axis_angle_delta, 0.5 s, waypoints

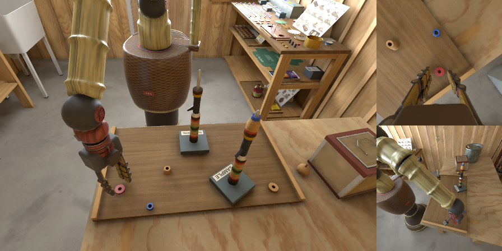R 733 80 56, 1 7 -100, 94 -34 -1, 46. Camera 1018 332 622, -72 -10 -69, -18 98 4

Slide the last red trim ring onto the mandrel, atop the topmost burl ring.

position: 0.0 -0.1 -2.4; rotation: -0.81 0.55 0.18 0.1; gripper: 2.6
